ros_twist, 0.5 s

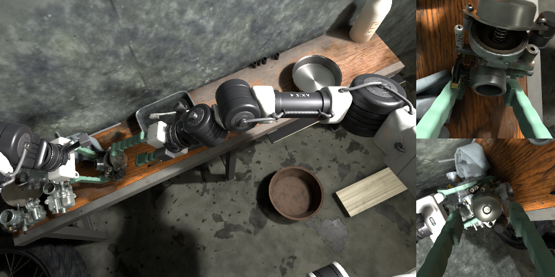R 733 223 112, 30 78 -55, -32 -46 -83, 65. L 763 322 27, -8 -34 -94, -97 22 0, 42. Camera 421 102 805, 35 -11 -93, -42 -91 -5

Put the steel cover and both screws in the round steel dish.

right_twist: {linear: {x: 0.010, y: 0.022, z: -0.020}, angular: {x: -0.01, y: -0.03, z: 0.00}}
right_gripper: {position: 0.060}
left_twist: {linear: {x: 0.000, y: 0.000, z: 0.000}, angular: {x: 0.00, y: 0.00, z: 0.00}}
left_gripper: {position: 0.033}
